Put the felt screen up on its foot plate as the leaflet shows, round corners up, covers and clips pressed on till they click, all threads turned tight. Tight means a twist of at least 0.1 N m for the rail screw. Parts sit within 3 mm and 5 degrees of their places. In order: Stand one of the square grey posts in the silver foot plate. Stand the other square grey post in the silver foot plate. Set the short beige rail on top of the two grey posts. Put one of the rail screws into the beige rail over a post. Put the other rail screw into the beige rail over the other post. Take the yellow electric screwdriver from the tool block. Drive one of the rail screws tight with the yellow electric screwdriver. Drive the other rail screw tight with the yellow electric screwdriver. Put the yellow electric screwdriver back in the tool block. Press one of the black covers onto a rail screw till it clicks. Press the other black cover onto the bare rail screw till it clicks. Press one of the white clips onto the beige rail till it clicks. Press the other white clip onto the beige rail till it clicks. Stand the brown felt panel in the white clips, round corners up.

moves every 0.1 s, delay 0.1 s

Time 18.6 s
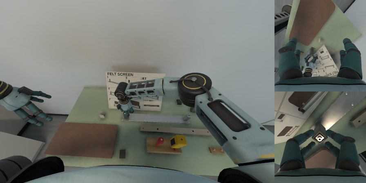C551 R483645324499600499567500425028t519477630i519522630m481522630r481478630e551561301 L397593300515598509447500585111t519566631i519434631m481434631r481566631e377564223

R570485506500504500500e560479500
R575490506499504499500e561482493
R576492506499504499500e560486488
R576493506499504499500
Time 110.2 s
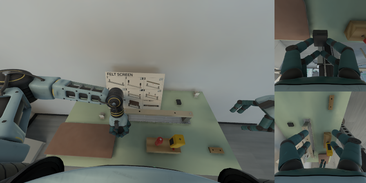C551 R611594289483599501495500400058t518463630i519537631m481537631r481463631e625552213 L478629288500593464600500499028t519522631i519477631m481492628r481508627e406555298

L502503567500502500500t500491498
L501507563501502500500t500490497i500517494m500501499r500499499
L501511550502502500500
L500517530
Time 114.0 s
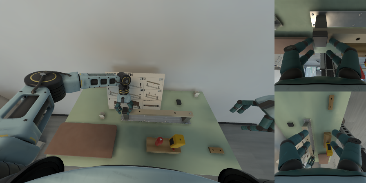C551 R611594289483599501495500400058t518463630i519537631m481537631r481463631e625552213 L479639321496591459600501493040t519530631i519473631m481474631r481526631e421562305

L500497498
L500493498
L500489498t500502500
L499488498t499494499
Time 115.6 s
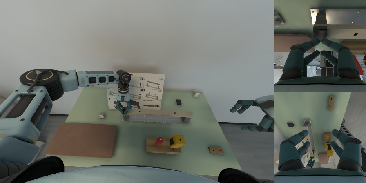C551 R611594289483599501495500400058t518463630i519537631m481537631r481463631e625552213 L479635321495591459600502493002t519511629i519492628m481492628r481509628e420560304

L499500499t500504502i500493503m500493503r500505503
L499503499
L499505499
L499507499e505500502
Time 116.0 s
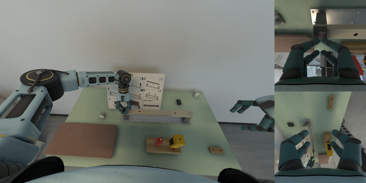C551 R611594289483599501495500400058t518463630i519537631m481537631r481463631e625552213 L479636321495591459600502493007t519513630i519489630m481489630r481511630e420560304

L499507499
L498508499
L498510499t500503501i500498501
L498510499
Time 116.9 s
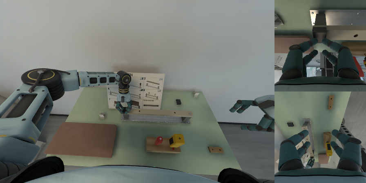C550 R610594290483599501495500400058t518463630i519537631m481537631r481463631e625553215 L479636322496592460600502493009t518512630i519486630m481486631r481514631e421560306

Li500497502
L497509499t501507503i500497503
L496497499
L492483498498497500500t501508503
L475471494500488500500t501507503
L457465487503478500500t500499500i500500499
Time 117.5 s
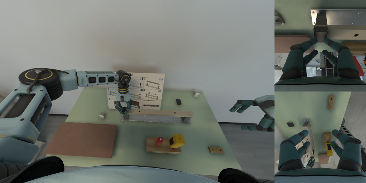C551 R610594289483599501495500400058t518463630i519537631m481537631r481463631e625552213 L477633320497591459600502495018t519518633i519484633m481486631r481514631e415557303

L442466482504470501500t500496498i500502498
L436469480504466501500
L434471481504465501500t500497498
L435471482504465502500
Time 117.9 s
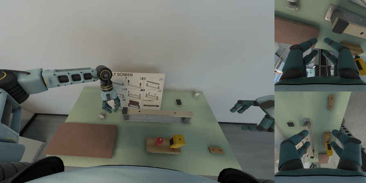C551 R610593289483599501495500400058t518463630i519537631m481537631r481463631e625552213 L461623316508593465596502527014t519516632i519485631m481486631r481514631e396552291

L435471482504465502500
L436472481503464503500
L436472481503464504500
L435472481502464505500
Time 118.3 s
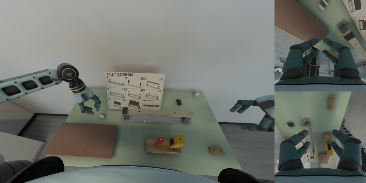C551 R611593289483599501495500400058t518463630i519537631m481537631r481463631e625552213 L438612310520596478575500566012t519514631i519486631m481486631r481514631e377551264

L435472482502465505500
L436472482501465505500
L440473482501467506500e502515451
L445476483501470506500
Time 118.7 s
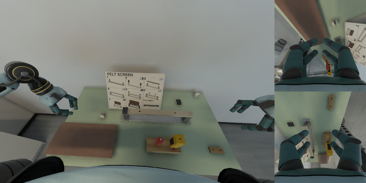C551 R611593289483599501495500400058t518463630i519537631m481537631r481463631e625552214 L412601304522597493534500594012t519514631i519486631m481486631r481514631e373556235

L457481487500476504500
L470487491500483503500
L483493495
hold
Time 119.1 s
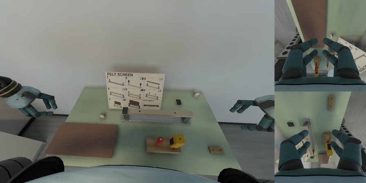C551 R611594289483599501495500400058t518463630i519537631m481537631r481463631e625552214 L398595300519598499508499600012t519514631i519486631m481486631r481514631e375559228

L498499499
hold
hold
B501497500
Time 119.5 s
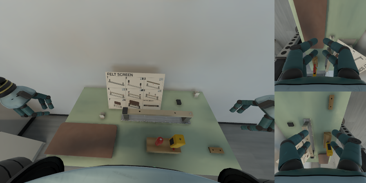C551 R611594289483599501495500400058t518463630i519537631m481537631r481463631e625552214 L397594299518598499506500600012t519514631i519486631m481486631r481514631e375559227

B505487500
B510474500
B514461500
B518452500
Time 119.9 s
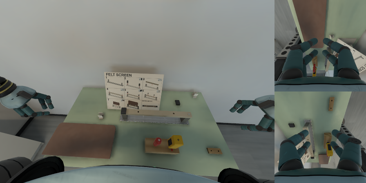C551 R612593289484599501495500400058t518463630i519537631m481537631r481463631e631553215 L398595300518598499506500600012t519514631i519486631m481486631r481514631e380559229

B520446501
B521444501
B520447500
B518453500
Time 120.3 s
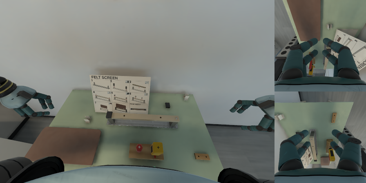C551 R611594289483599501495500400058t518463630i519537631m481537631r481463631e625552214 L396594299517598499506500600012t519514631i519486631m481486631r481514631e374559227

B514463500
B509475500
B504488500
hold
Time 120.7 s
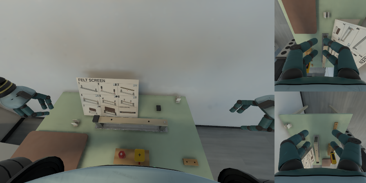C551 R610594289483598501495500400058t518463630i519537631m481537631r481463631e624552213 L396594299517599499506500600012t519514631i519486631m481486631r481514631e373559226

hold
hold
hold
hold
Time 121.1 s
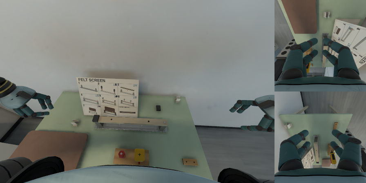C551 R611593289483599501495500400058t518463630i519537631m481537631r481463631e626552214 L397595300518598499506500600012t519514631i519486631m481486631r481514631e376559227

hold
hold
hold
hold
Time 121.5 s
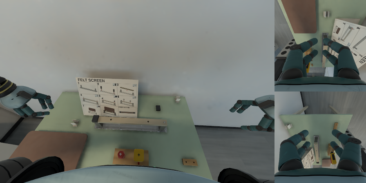C551 R611594289483599501495500400058t518463630i519537631m481537631r481463631e625552214 L396594299518598499506500600012t519514631i519486631m481486631r481514631e374559227

hold
hold
R487511509500500501500t500502500i500497500m500497500r500503500
R473522520500500502500t500506500i500492500m500492500r500508500
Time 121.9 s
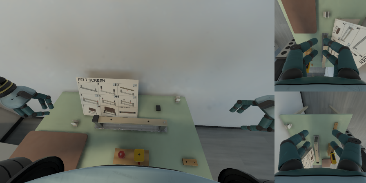C551 R611594289483599501495500400058t518463630i519537631m481537631r481463631e625552214 L397594300518598499506500600012t519514631i519486631m481486631r481514631e375559227

R459533530500500504500t500502500i500496500m500497500r500503500
R453537535501500504500i500501500m500501500r500499500
R450540537501500505500r500497500
R449541537501500505500
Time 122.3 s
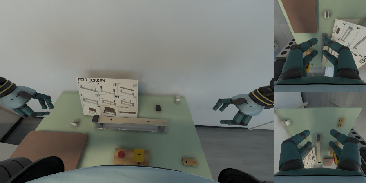C551 R596606300479598500495499400052t518466630i519533631m481534631r481466631e628552229 L397594299518598499506500600012t519514631i519486631m481486631r481514631e375559227

R448541537502500505500
R448541538502500505500
R448541538502500505500
R449541538502500505500e484516556
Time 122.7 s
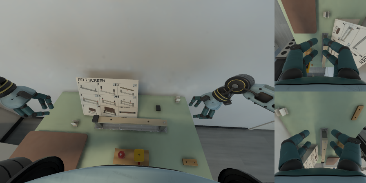C551 R580619313474597500496499400054t518465630i519536631m481536631r481465631e628555245 L397594299518598499506500600012t519514631i519486631m481486631r481514631e375559227

R449541537502500505500e478516556
R449541537502500504500
R449541537502501504500
R449541537502501504500
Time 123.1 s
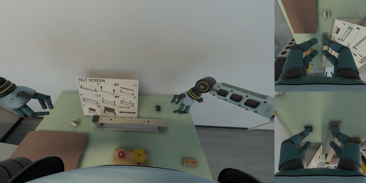C551 R559636328468595500496498400054t518465630i519536631m481536631r481465631e617564270 L397594299518598499506500600012t519514631i519486631m481486631r481514631e375559226

R452542536502501505500
R457542532502500504500
R471537521
R485530510
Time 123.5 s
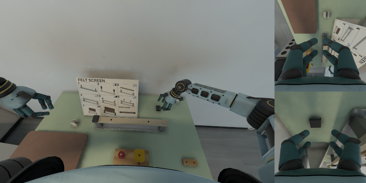C551 R542652341463593500496498400054t518465630i519536631m481536631r481465631e603573283 L397595299518598499506500600012t519514631i519486631m481486631r481514631e375559226

R496518503
R500509500
hold
hold
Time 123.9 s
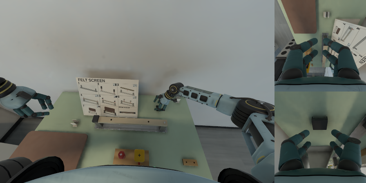C551 R539658342463593501496499400054t518465630i519536631m481536631r481465631e600576284 L397595299518598499506500600012t519514631i519486631m481486631r481514631e375559226

hold
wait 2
R502499499
R503499499
hold
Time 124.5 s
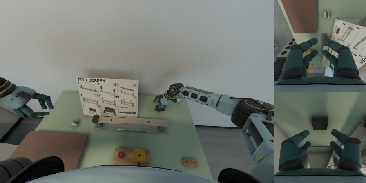C551 R540658342463593501496500400054t518465630i519536631m481536631r481465631e600576284 L397595299518598499506500600012t519514631i519486631m481486631r481514631e375559226

hold
hold
R501509499500501501500
R501517499
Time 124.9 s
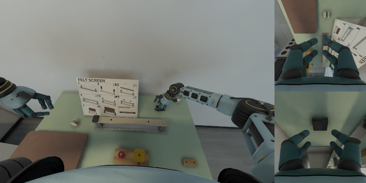C551 R540658342463593501496500400054t518465630i519536631m481536631r481465631e600576284 L397595299518598499506500600012t519514631i519486631m481486631r481514631e375559226

R501520499
R501516499
R501510499501500500500
hold
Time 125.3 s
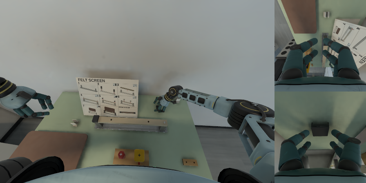C551 R540664342462593501495499400054t518465630i519536631m481536631r481465631e599579284 L397595299518598499506500600012t519514631i519486631m481486631r481514631e375559226

hold
hold
Rt500506500i500494500m500494500r500506500
Rt500512500i500488500m500488500r500512500
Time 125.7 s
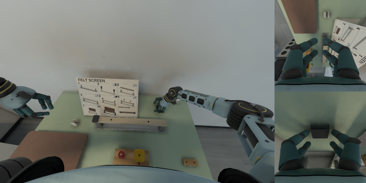C551 R540665342462593502495500400054t518465630i519536631m481536631r481465631e598579284 L397595299518598499506500600012t519514631i519486631m481486631r481514631e375559226

Rm500488500r500512500
Rt500511500i500488500m500488500r500512500
Rt500501500i500496499m500497499r500503499
Rt500507498i500486497m500490497r500510497
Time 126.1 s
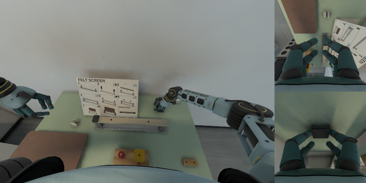C551 R540665343462593502495500400039t518474631i519529632m481523631r481478631e598579284 L397595299518598499506500600012t519514631i519486631m481486631r481514631e375559226

Rt500513495i500476492m500483493r500517493
R500500499t500516495i500475492m500482493r500519493
Rt500518495i500472491m500484494r500516494
Rm500491497r500509497
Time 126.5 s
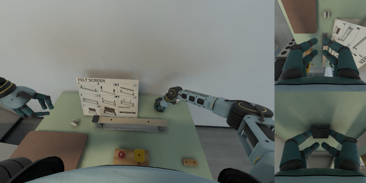C551 R540665342462593502495500400037t518475630i519528631m481508625r481493625e598579284 L397595299518598499506500600012t519514631i519486631m481486631r481514631e375559226

Rm500495499r500504499
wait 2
R501485498
R501469495
R501450488
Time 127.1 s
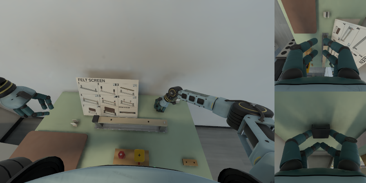C551 R540664342462593502495500400036t518475630i519528631m481506626r481494626e599579284 L397595299518598499506500600012t519514631i519486631m481486631r481514631e375559226

R501440479e527468489
R500433472
R500435466
R499450453
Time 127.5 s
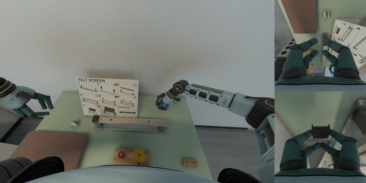C551 R540644336463593503495501400036t518475630i519528631m481506626r481494626e608568280 L397594299518598499506500600012t519514631i519486631m481486631r481514631e375559226

R499469441
R499488432499500501500
R499502433
R499514450
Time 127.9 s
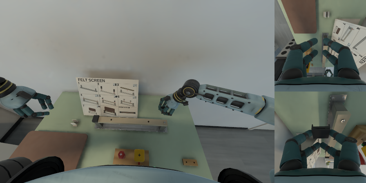C551 R540630318463593504494502400036t518475630i519528631m481506626r481494626e618562269 L397594299518598499506500600012t519514631i519486631m481486631r481514631e375559226

R499520472
R500516488
R500508496
hold
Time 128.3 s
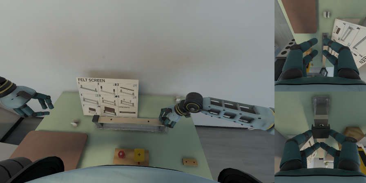C551 R539636305462592503494501400036t518475630i519528631m481506626r481494626e621564263 L397594299518598499506500600012t519514631i519486631m481486631r481514631e375559227

hold
hold
hold
hold
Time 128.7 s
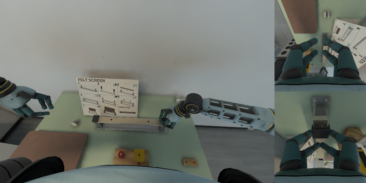C551 R539637305462592503494501400036t518475630i519528631m481506626r481494626e621564263 L397594299518598499506500600012t519514631i519486631m481486631r481514631e375559227

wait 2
R502501499
R503502500499501501500
R503503500
R502503500
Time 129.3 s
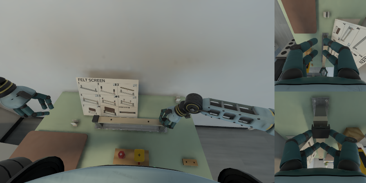C551 R540637305462592502494500400036t518475630i519528631m481506626r481494626e621564262 L397594299518598499506500600012t519514631i519486631m481486631r481514631e375559226

R501504499
R501506499
R501508499
R501508499
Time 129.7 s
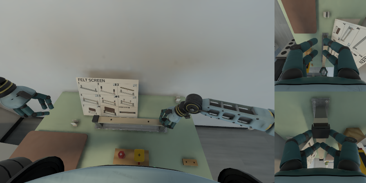C551 R540639305461592502494500400036t518475630i519528631m481506626r481494626e621565262 L397594299518598499506500600012t519514631i519486631m481486631r481514631e375559226

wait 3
Rt500508498i500485496m500498499r500502499
Rt501500500i500501500m500500499r500500499
Rt500498500i500502500m500502500r500498500
R500501499t500496500i500504500m500504500r500496500
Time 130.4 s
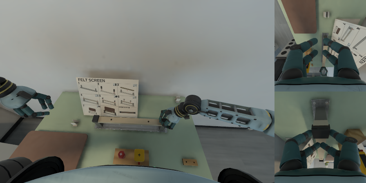C551 R540640305461592502494500400040t518474631i519530631m481507625r481493626e621565263 L397594299518598499506500600012t519514631i519486631m481486631r481514631e375559227

Rt500493500i500506500m500515503r500485503
Rt500493500i500506500m500518504r500482504
Rt500497500i500502500m500518504r500482504
Rt500501500i500497500m500512503r500488503
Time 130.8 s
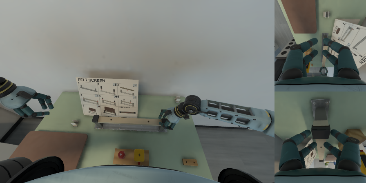C551 R540641305461592502494500400051t518467631i519535631m481520628r481480629e621565263 L397594299518598499506500600012t519514631i519486631m481486631r481514631e375559226

Rm500508502r500493502
Rr500496501
hold
Rr500498500
hold
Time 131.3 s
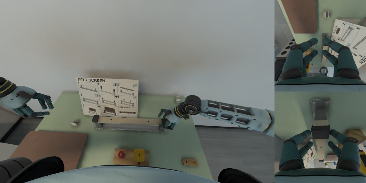C551 R540641305461592502494500400046t518469631i519531631m481530631r481470631e621565263 L397594299518598499506500600012t519514631i519486631m481486631r481514631e375559226

hold
R500494499
R500488498
R500485498
R500486498
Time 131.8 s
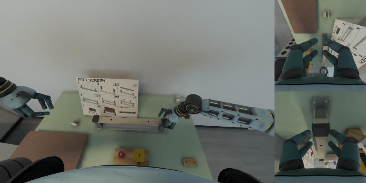C551 R540637305461592502494500400046t518469631i519531631m481530631r481469631e622564262 L397594299518598499506500600012t519514631i519486631m481486631r481514631e375559226

R500491498
hold
hold
hold
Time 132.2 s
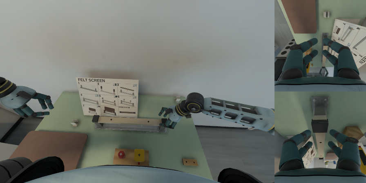C551 R540635304461592502494500400046t518469631i519531631m481530631r481469631e622564262 L397594299518598499506500600012t519514631i519486631m481486631r481514631e375559226

Rt500511500i500488500m500488500r500512500
R500499499
Rt500511500i500488500m500488500r500512500
Rt500503500i500497499m500498500r500502500
Rt500506498i500489496m500490497r500510497
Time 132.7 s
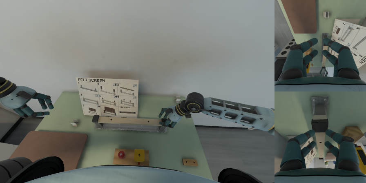C551 R540635304461592502494500400024t518480631i519520631m481519631r481481631e622563262 L397594299518598499506500600012t519514631i519486631m481486631r481514631e375559227

Rt500504500i500495500m500496500r500504500
hold
Rr500501501
Rt500503499i500494498m500493498r500506498
Rt500512496i500481492m500481492r500519492
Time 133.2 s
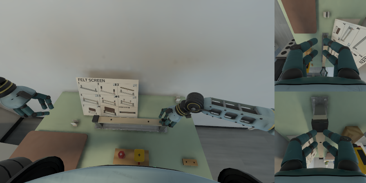C551 R540635304461592502494500400014t518484631i519515631m481515631r481485631e622563262 L397594299518598499506500600012t519514631i519486631m481486631r481514631e375559227

R501502499t500503499i500494498m500495498r500505498
R501504499t500507498i500489496m500490496r500510496
R501506499t500495503i500510504m500508504r500492504
R500507499m500508503r500493503
